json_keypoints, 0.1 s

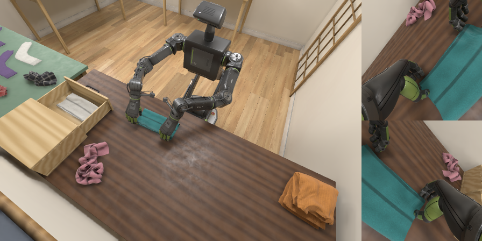R 658 -152 39, -13 -3 -99, 97 22 -13, 42, tips 15 18 124, 21 75 125, 4 75 125, -13 73 121, -28 75 109. L 657 62 40, -12 4 -99, -95 28 13, 40, tips 15 -19 124, 21 -75 125, 4 -74 125, -12 -73 122, -27 -75 109. Base. Camera 1057 329 886, -51 -24 -83, -49 87 5
{"right": {"points": [674.1, -148.2, 157.7, 628.5, -158.5, 42.9, 688.5, -144.8, 34.6], "thumb": [14.9, 18.0, 124.4], "index": [21.4, 75.1, 125.0], "middle": [4.3, 75.2, 125.3], "ring": [-12.6, 73.3, 121.3], "little": [-27.5, 75.2, 109.0]}, "left": {"points": [671.5, 57.6, 159.4, 628.4, 70.7, 44.1, 685.8, 53.9, 36.5], "thumb": [15.2, -18.9, 124.1], "index": [21.0, -74.5, 125.0], "middle": [3.9, -73.9, 125.2], "ring": [-12.5, -73.0, 121.6], "little": [-27.4, -75.4, 109.3]}, "base": [0.0, 0.0, 0.000]}

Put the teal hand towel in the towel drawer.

{"right": {"points": [672.0, -147.9, 157.7, 631.7, -157.6, 41.4, 688.2, -144.2, 35.3], "thumb": [15.0, 19.7, 124.5], "index": [21.4, 73.7, 124.9], "middle": [4.5, 74.0, 125.7], "ring": [-12.7, 74.1, 121.2], "little": [-27.5, 75.6, 108.9]}, "left": {"points": [669.5, 57.8, 160.7, 631.0, 69.5, 43.9, 687.0, 53.0, 38.5], "thumb": [15.2, -19.6, 124.2], "index": [21.1, -74.3, 125.1], "middle": [3.9, -73.3, 125.1], "ring": [-12.5, -73.7, 121.5], "little": [-27.2, -76.0, 109.1]}}
